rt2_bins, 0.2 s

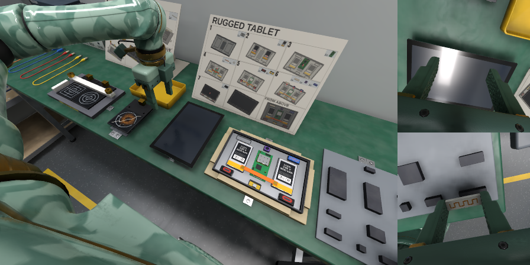R 367 -383 853, 1 0 -100, 1 -100 0, 45. L 454 320 934, 0 0 -100, 100 1 0, 66. Base. Camera 174 36 1264, 53 29 -80, 49 -87 0

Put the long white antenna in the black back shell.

0 139 159 131 128 128 128 175 128 128 128 128 128 128 103 128 128 128
